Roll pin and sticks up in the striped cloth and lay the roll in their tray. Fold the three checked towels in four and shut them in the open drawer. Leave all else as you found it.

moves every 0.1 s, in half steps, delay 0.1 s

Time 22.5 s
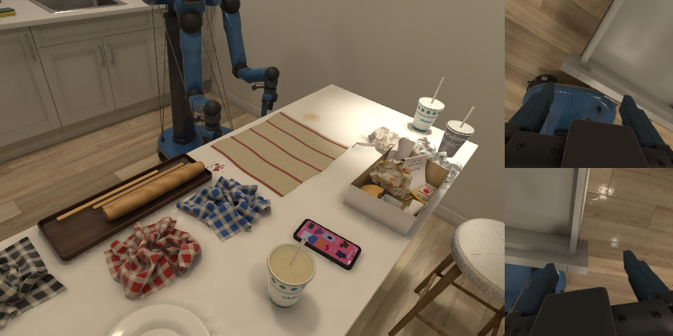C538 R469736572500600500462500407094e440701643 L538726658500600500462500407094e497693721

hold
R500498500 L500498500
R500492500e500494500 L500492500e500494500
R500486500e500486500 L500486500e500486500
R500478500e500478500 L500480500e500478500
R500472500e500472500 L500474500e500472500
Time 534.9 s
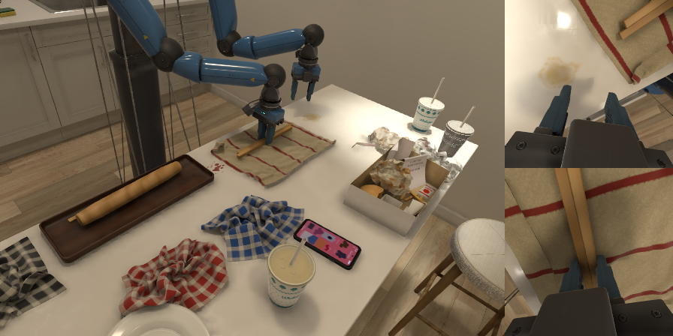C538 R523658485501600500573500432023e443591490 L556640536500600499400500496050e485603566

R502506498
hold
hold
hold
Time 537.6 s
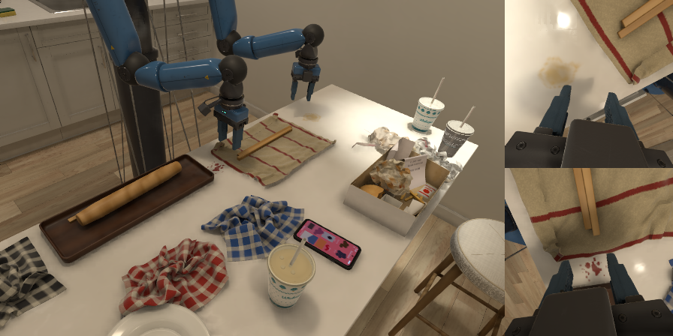C538 R490643454501600500573500432058e417602484 L556640536500600499400500496050e485603566

R433498442
R433498444
R433500444
R431500444
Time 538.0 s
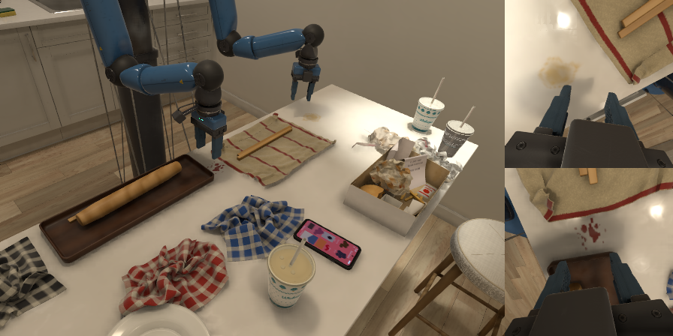C538 R475643441501600500573500432058e410604484 L556640536500600499400500496050e485603566

R431498446
R433498446
R433498446
R431500446
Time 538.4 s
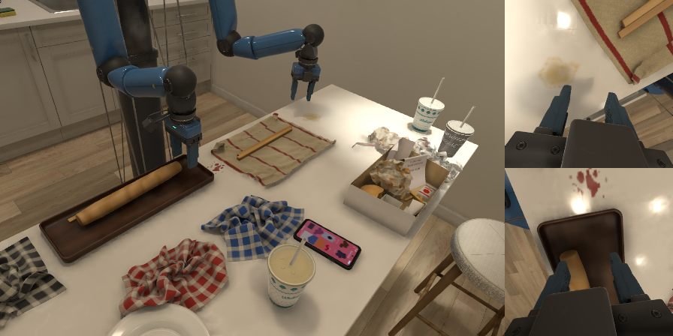C538 R460643429501600500573500432058e405604483 L556640536500600499400500496050e485603566

R429500446
R429498446
R429498448
R431500450
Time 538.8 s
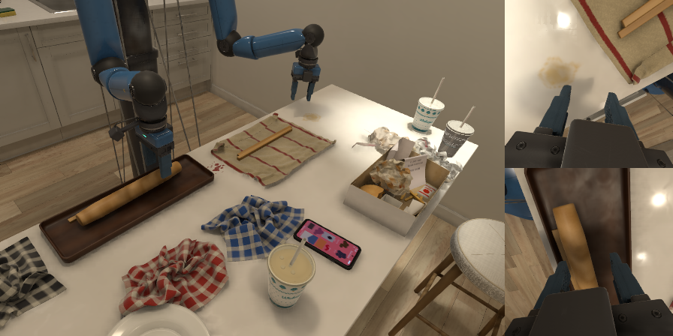C538 R444643417501600501573500432058e402604482 L556640536500600499400500496050e485603566

R444500459
R458500470
R479500483
hold
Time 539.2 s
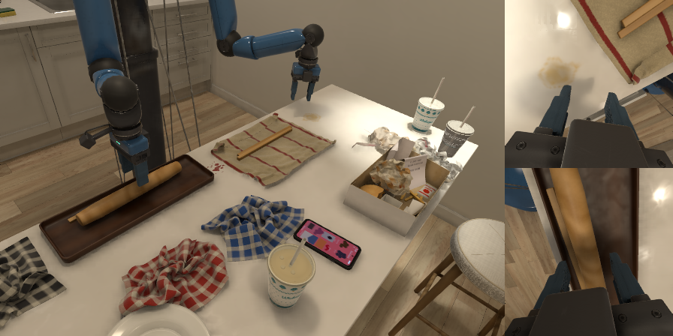C538 R435643410501600500573500432058e401604480 L556640535500600499400500496050e485603566

hold
hold
hold
hold
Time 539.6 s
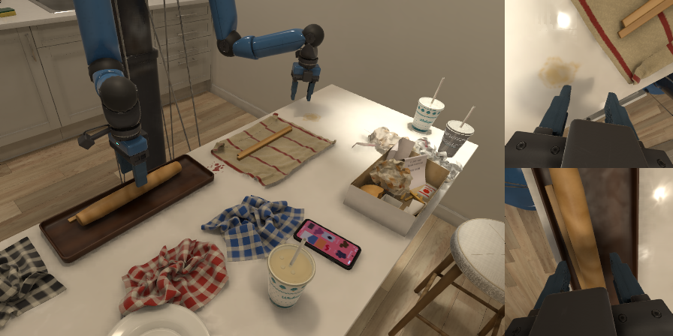C538 R435643410500600500573500432058e401604480 L556640536500600499400500496050e485603566

R498508502500498500503
R498520502
R500530504500496500500
R500534504500494500500
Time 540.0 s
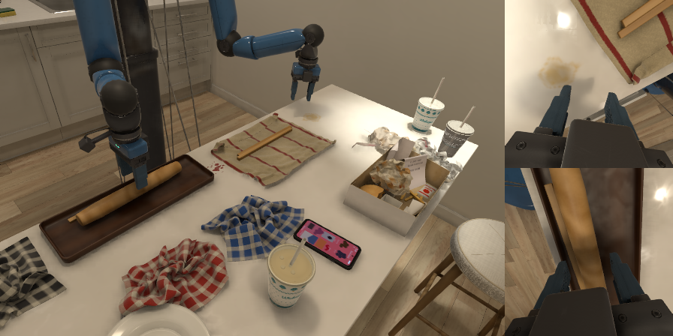C538 R435647411500600500575500433058e400604481 L556640536500600499400500496050e485603566

R500532502500494500503
R500526500500496500503
R500522500500498500503
R498520500500500498503
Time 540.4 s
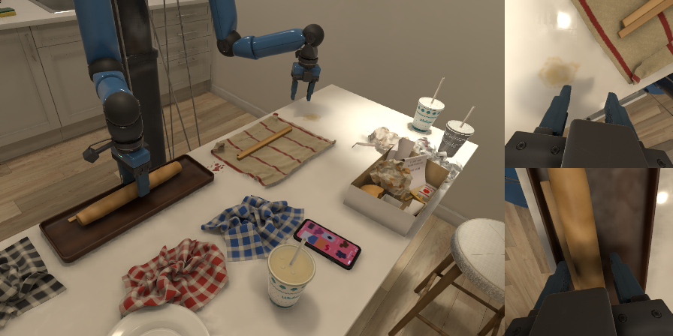C538 R435653411500600501577500436061e400605482 L556640536500600499400500496050e485603566

R500514500498500498495
R500506500
R500502500
hold
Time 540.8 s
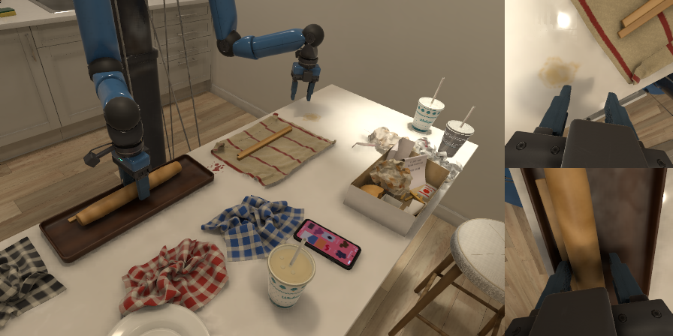C538 R435655411501600500577499436056e400605483 L556640536500600499400500496050e485603566

hold
R500500500500500500460
R500500500500500500460
R500500502500500500460
R500500502500500500490
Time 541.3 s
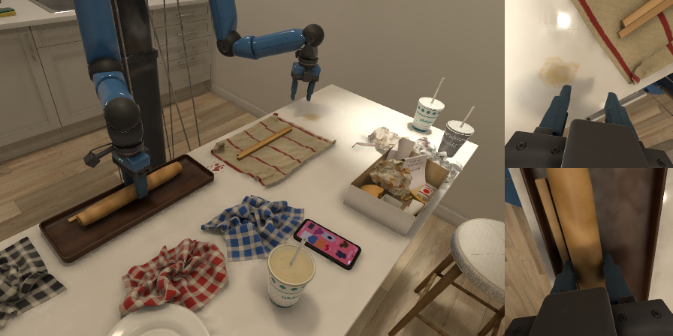C538 R435655411501600500577499436039e400605483 L556640535500600499400500496050e485603566

R500500500500500500490
R500500500500500500490
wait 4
R500486500
R502472500
R508460500500500500500
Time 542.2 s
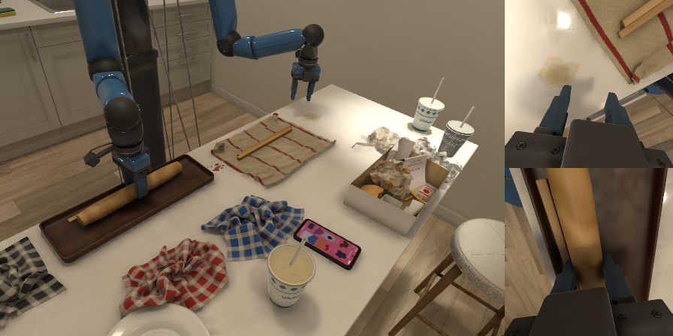C538 R435654411501600500577499436039e400605483 L556640536500600499400500496050e485603566

R514458501
R526466505
R543476512500502500500
R561482519
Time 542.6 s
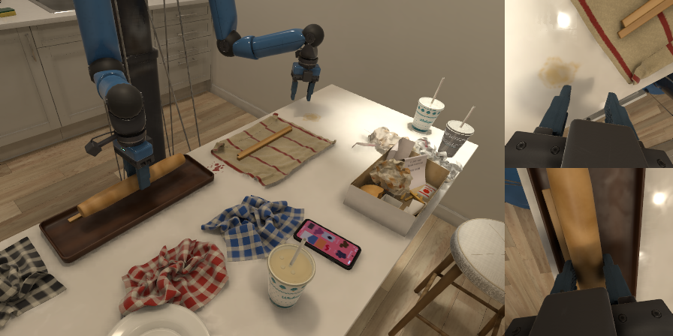C538 R439646412501600500577499436039e402604480 L556640535500600499400500496050e485603566

R576486526500502500500
R584488533502502500500
R588490537502502500500
R586492541500502498500
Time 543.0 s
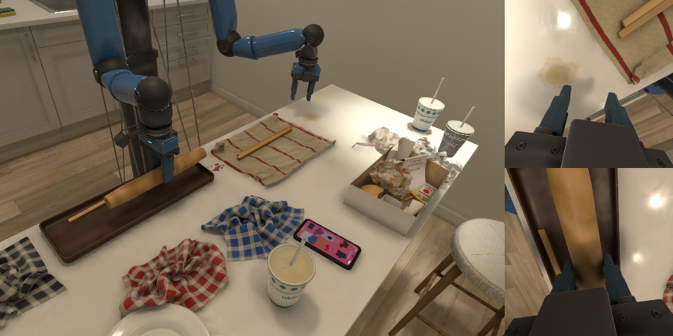C538 R456643418500600500575500434039e408603478 L556640535500600499400500496050e485603566

R579494544500502498500
R571496544
R565498547
R563498549
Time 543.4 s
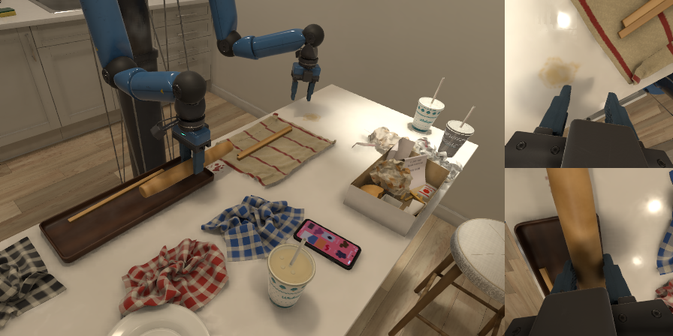C538 R473643427500600500575500433039e414602478 L556640535500600499400500496050e485603566

R565498553500502500500
R565500555
R565500555
R565500555
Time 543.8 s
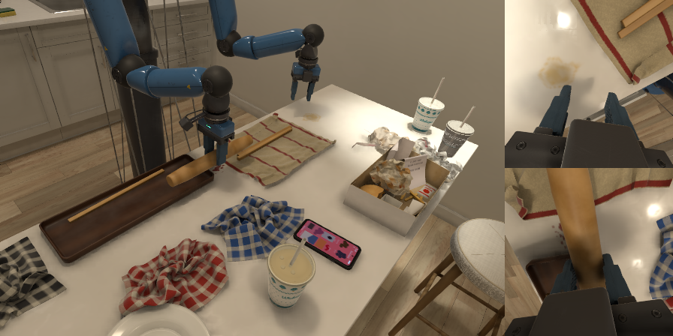C538 R488643439500600500574500433039e421600479 L556640535500600499400500496050e485603566

R565500555
R561502555
R559502555
R559502553
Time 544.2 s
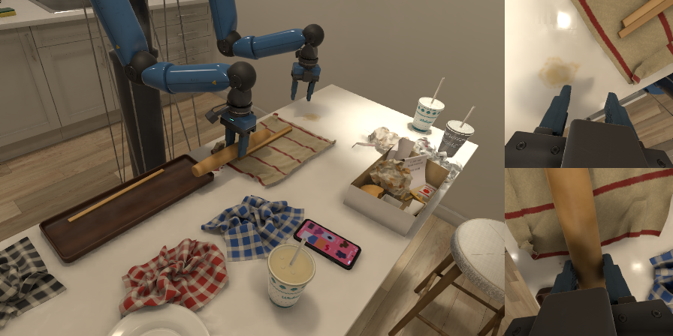C538 R502644451500600500574500433039e429597481 L556640535500600499400500496050e485603566

R555504551
R551504549500502498500
R549504547
R545504546
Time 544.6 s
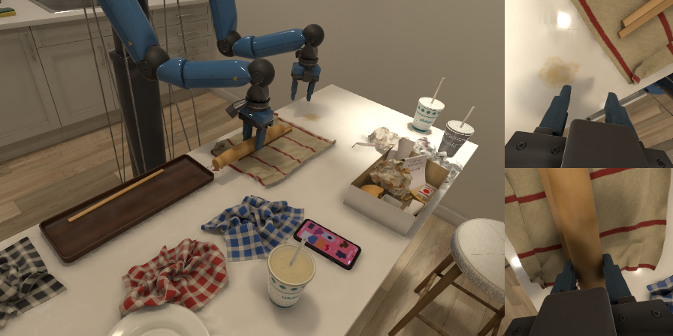C538 R514646462500600500573500432039e438594483 L556640535500600499400500496050e485603566

R540506542
R538510540
R536512538
R532514536
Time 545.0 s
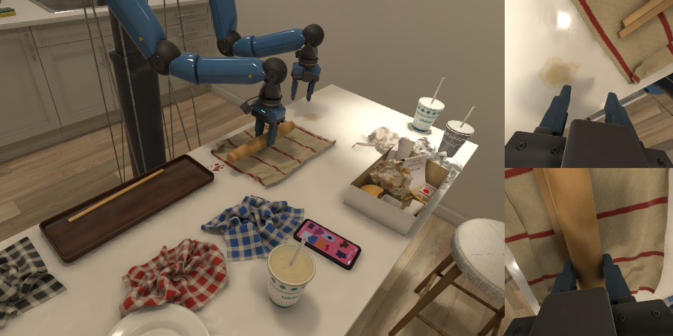C538 R523648472500600500573500432039e445590486 L556640536500600499400500496050e485603566

R530516532
R523514525
R515508517
R509502510
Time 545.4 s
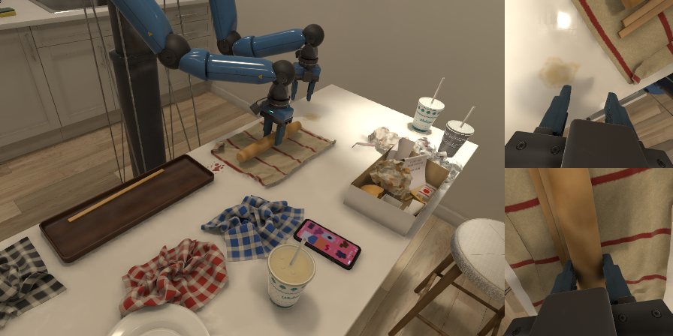C538 R529652478500600500573500432039e450586488 L556640536500600499400500496050e485603566

hold
hold
hold
R498500500
R498504500
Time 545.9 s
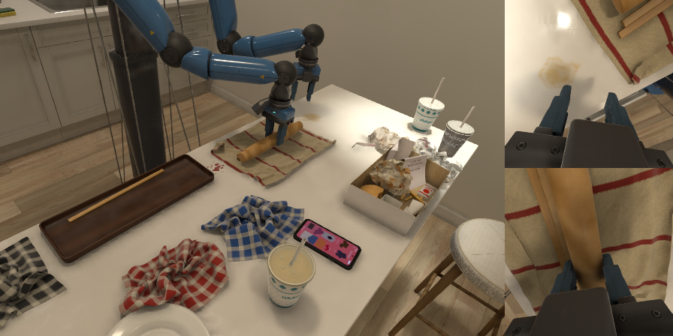C538 R530652479501600500573499432039e450586488 L556640535500600499400500496050e485603566

R498508500
R500510500
R500510500
R500508500
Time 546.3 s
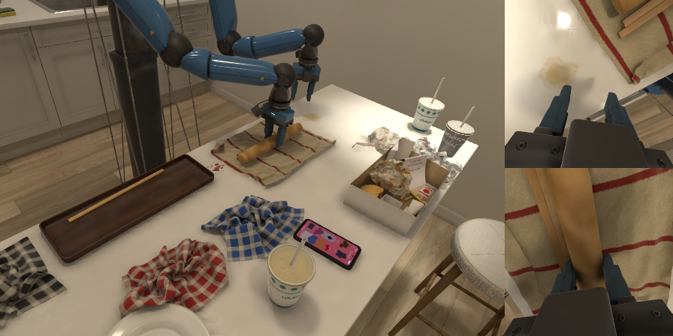C538 R530654479501600500573499432039e450586488 L556640536500600499400500496050e485603566

R498506502
R500504502
hold
hold
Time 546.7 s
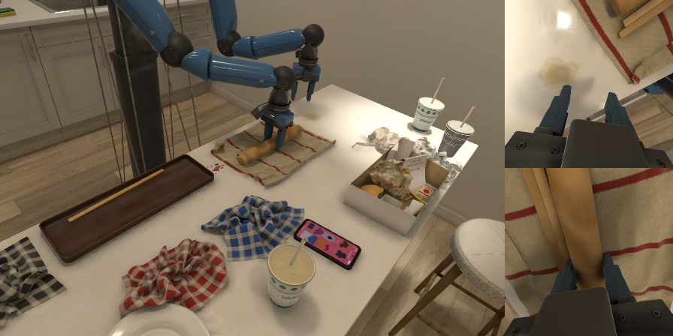C538 R529656479500600500573499432039e450586488 L556640535500600499400500496050e485603566

hold
R498500500500500500514
R498500500500500500511
hold
R500498500
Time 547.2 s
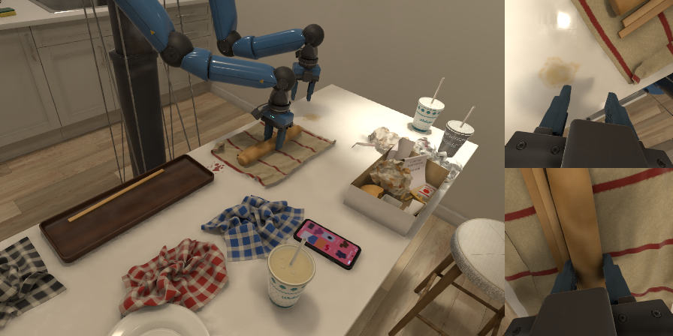C538 R529656479501600500573499432045e450586488 L556640536500600499400500496050e485603566

hold
hold
hold
hold
R498484500
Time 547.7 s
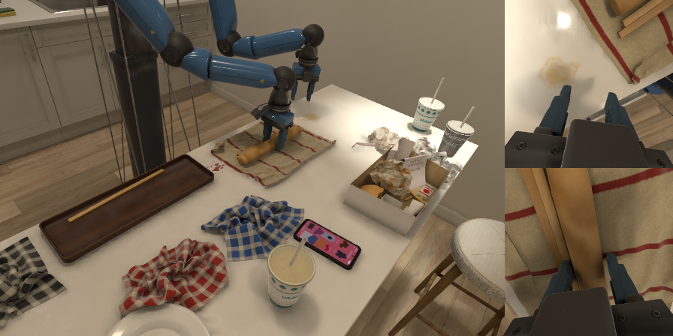C538 R530656479501600500573499432050e451586488 L556640536500600499400500496050e485603566

R498468500
R498456498
R494456494500500500490
R485466487
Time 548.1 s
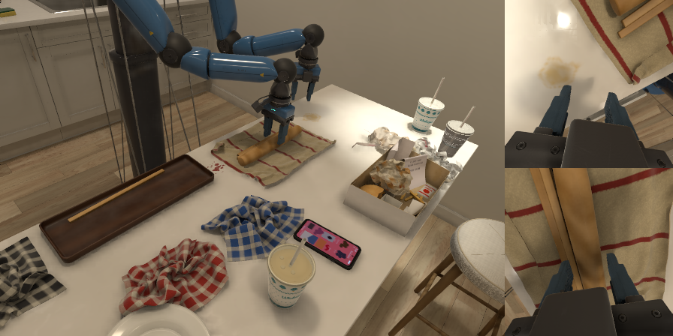C538 R529648478501600500573499432050e449587487 L556640536500600499400500496050e485603566

R475480479
R458486466
R443488453
R429492442
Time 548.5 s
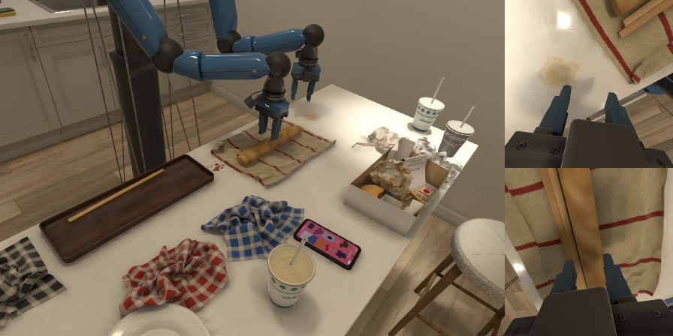C538 R520644471501600500573499432040e441592485 L556640536500600499400500496050e485603566

R418494436
R414494435500500502500
R416496434500500502490
R420498436
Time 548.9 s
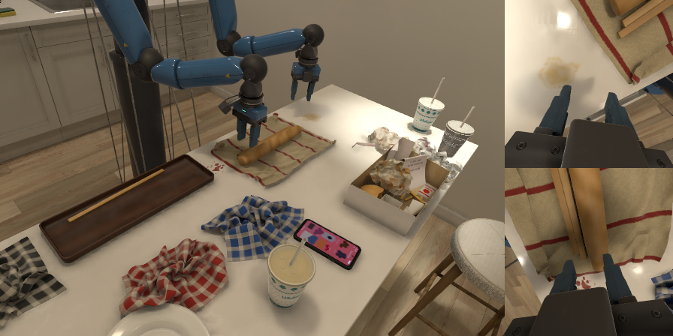C538 R502642457501600500573500432040e427598482 L556640535500600499400500496050e485603566

R423500440
R427500446
R431500450
R431500450
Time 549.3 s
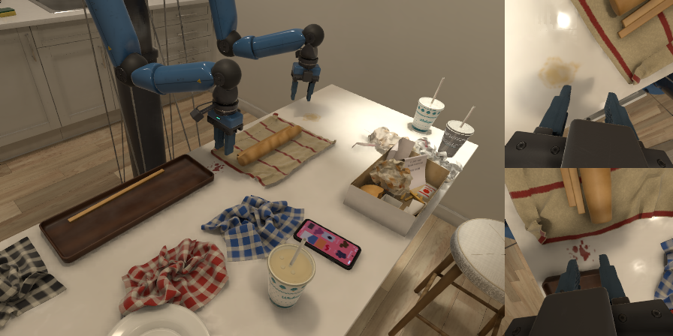C538 R486642444501600500573500432030e417602481 L556640536500600499400500496050e485603566

R431500450500498500500
R431502452
R429502452498498502500
R429502452
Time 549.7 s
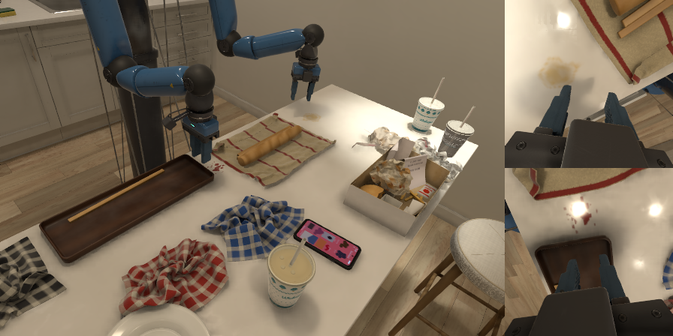C538 R472643435501600501574500433030e411603481 L556640536500600499400500496050e485603566

R429502452
R431502452
R429504454
R429504454500498500500
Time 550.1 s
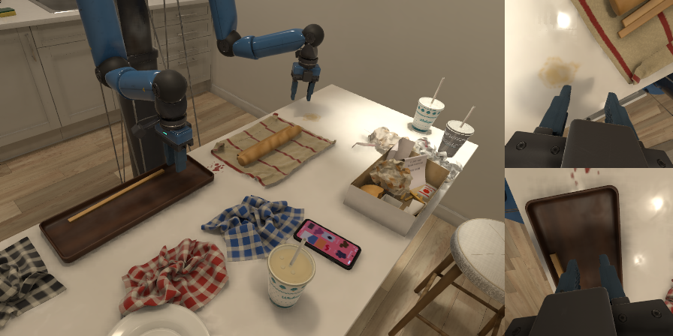C538 R455643423501600500574500433030e404604482 L556640536500600499400500496050e485603566

R427504454
R427506454
R427506454
R427508454498498502500
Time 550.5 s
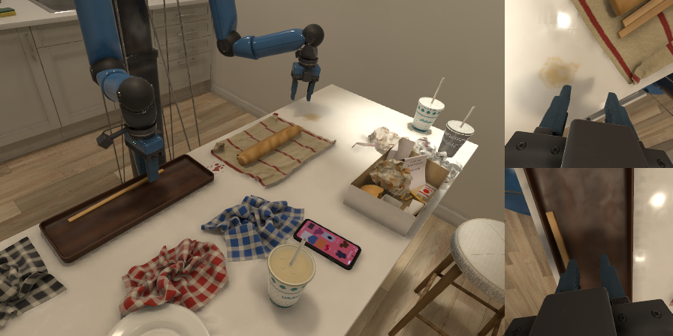C538 R439645412501600501575500434030e401604480 L556640536500600499400500496050e485603566

R430508458
R442508465
R459506474
R479502487
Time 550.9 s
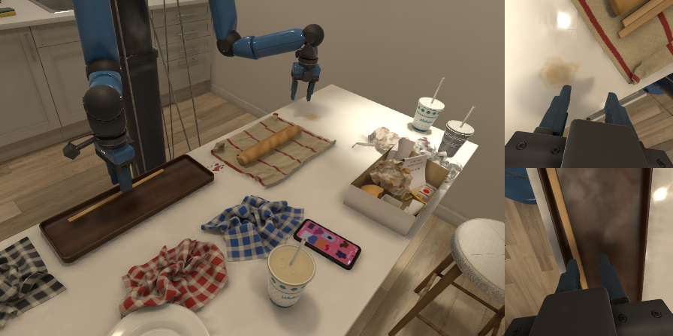C538 R426646405501600500576500435030e400604478 L556640535500600499400500496050e485603566

hold
hold
hold
R489500489500500500492
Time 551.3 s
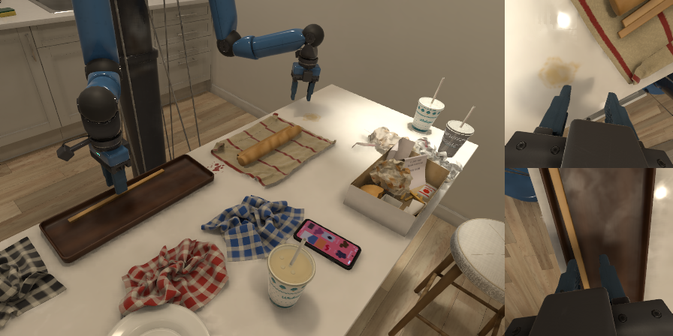C538 R425646404500600500576500435030e399604478 L556640536500600499400500496050e485603566

R475500477
R462502466
R456506458500498500500
R456508458
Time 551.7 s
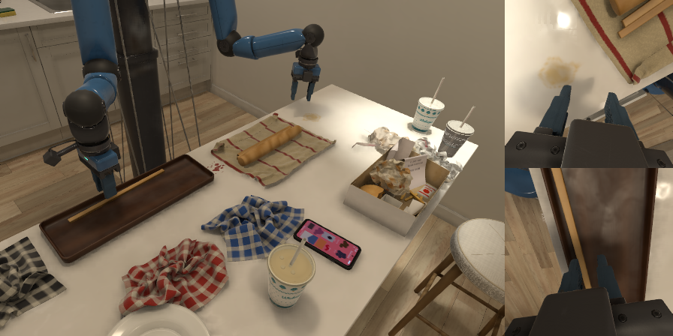C538 R418647397501600500576500435022e399603473 L556640536500600499400500496050e485603566

R458508464
R462510466
R466512470500498500500
R473516473
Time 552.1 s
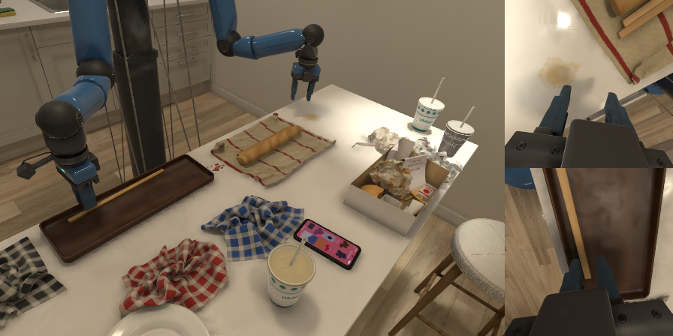C538 R410650389501600501577500436022e398602468 L556640536500600499400500496050e485603566

R477518479
R481516485
R487514489
hold
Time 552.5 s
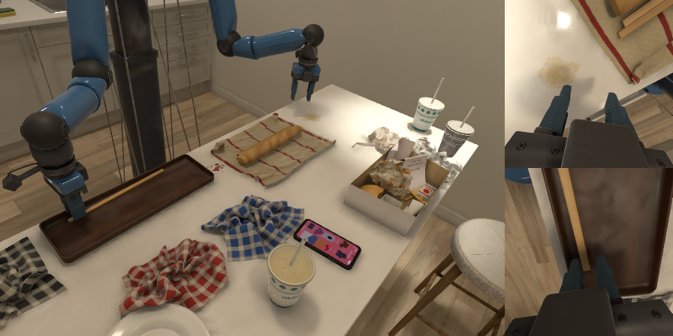C538 R405654386501600501577500436022e397601465 L556640535500600499400500496050e485603566

hold
hold
R500500500
hold
R498504502
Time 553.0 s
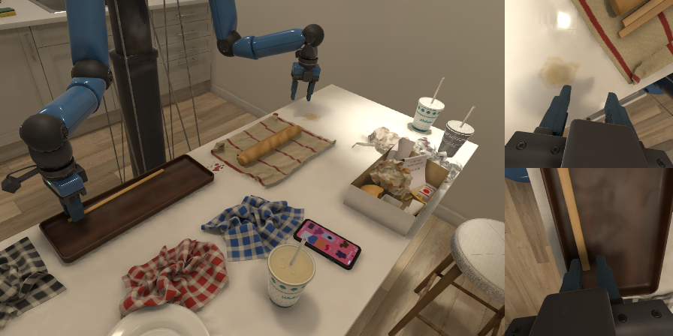C538 R405654386501600500577500436022e397601465 L556640536500600499400500496050e485603566

R496506506
R496508506
R498510504
R500510504
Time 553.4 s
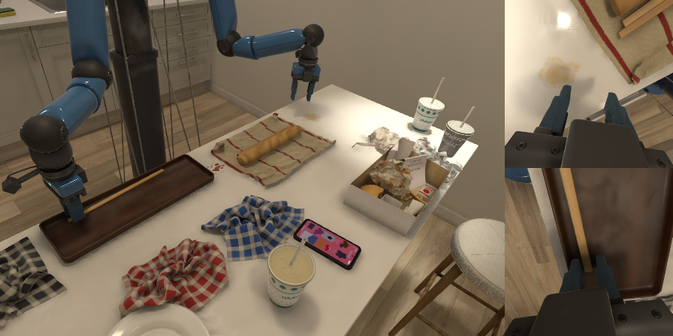C538 R405655386501600500577500436022e397601466 L556640536500600499400500496050e485603566

R500510502
R500508500
R500508500
R500506500
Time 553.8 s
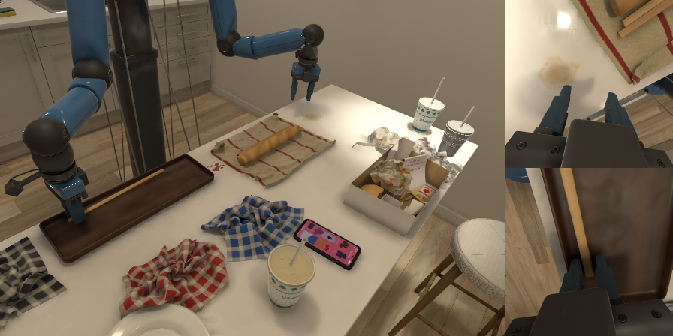C538 R405658387501600500577500436022e397601466 L556640536500600499400500496050e485603566

hold
hold
R500500500500500500492
hold
hold
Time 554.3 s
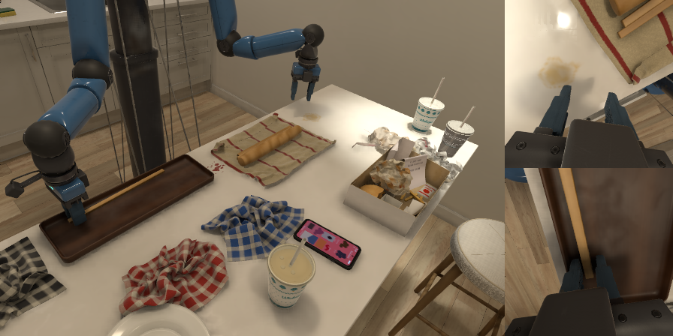C538 R405658387501600500577500436021e397601466 L556640536500600499400500496050e485603566

R500498500500500500494
hold
R500500500500500500496
hold
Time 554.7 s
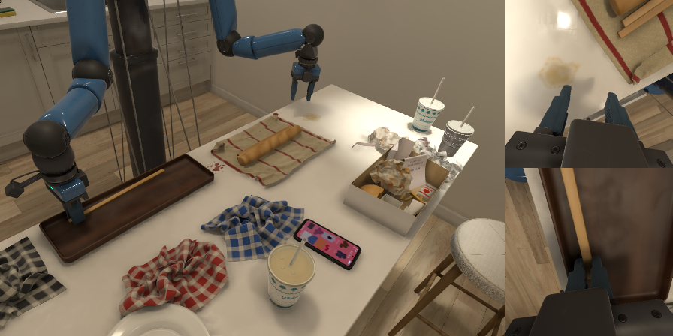C538 R405658387501600500577500436011e397601466 L556640536500600499400500496050e485603566

R500498500500500500496
hold
hold
R500498502
R500488502
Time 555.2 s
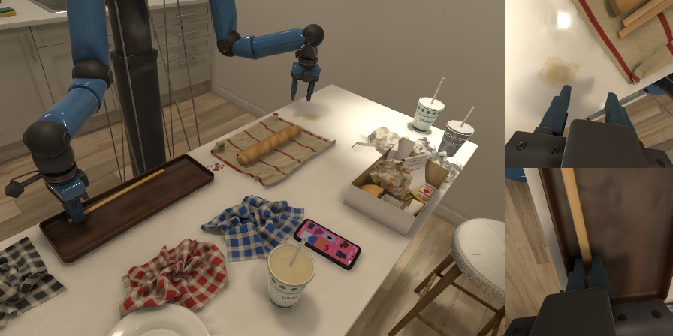C538 R405658387501600500577500436011e397601466 L556640536500600499400500496050e485603566

R502474502
R506466502
R510464503
R523470509500502500500
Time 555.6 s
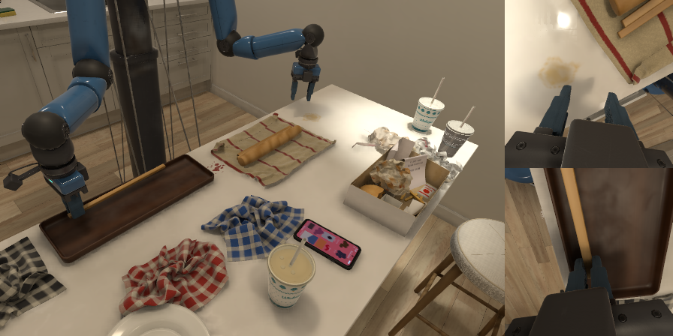C538 R406651387501600500577500436011e397601466 L556640536500600499400500496050e485603566

R537478518
R552482529
R564484537500502500500
R573486544
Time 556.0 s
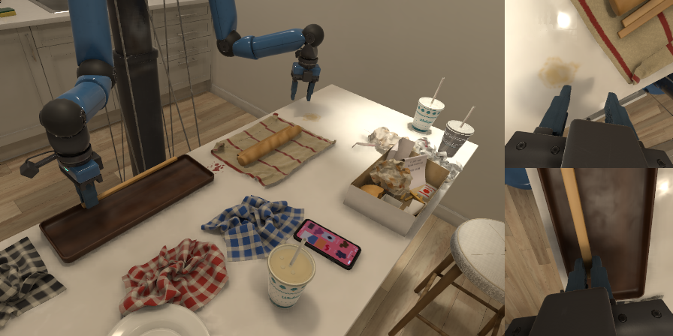C538 R417647393500600500576500435011e400602470 L556640535500600499400500496050e485603566

R577488548
R579490552502502498500
R577494552
R571496550500502500500
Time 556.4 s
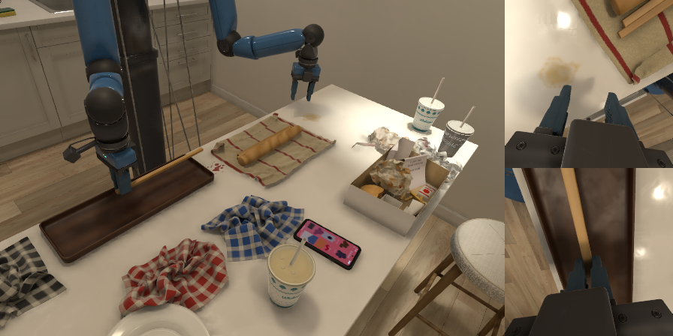C538 R432645403500600500575500434011e402603474 L556640536500600499400500496050e485603566

R565498551
R561500551
R561500551
R561500551
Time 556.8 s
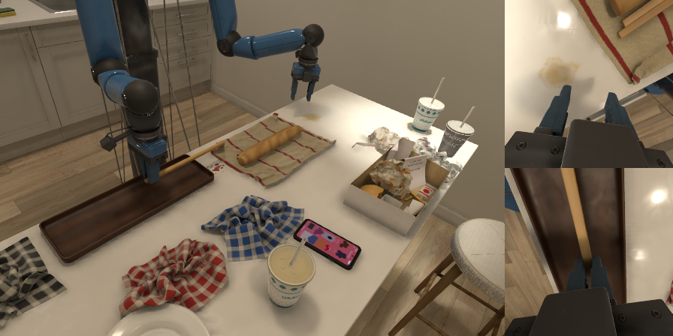C538 R448645415500600499574500433011e404604479 L556640536500600499400500496050e485603566

R561500553502502498500
R561500553
R561500555
R561500555
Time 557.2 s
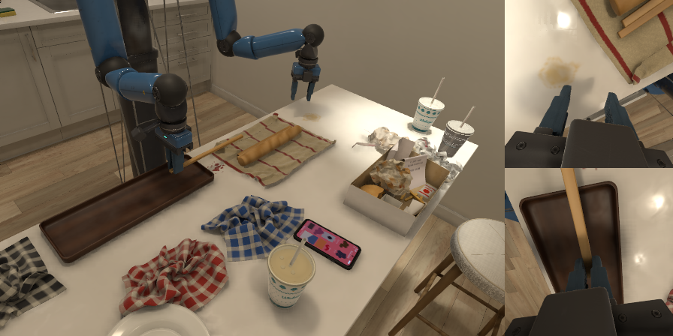C538 R462645427500600500574500433011e406604482 L556640536500600499400500496050e485603566

R561500555
R559500553
R557500553
R555500551
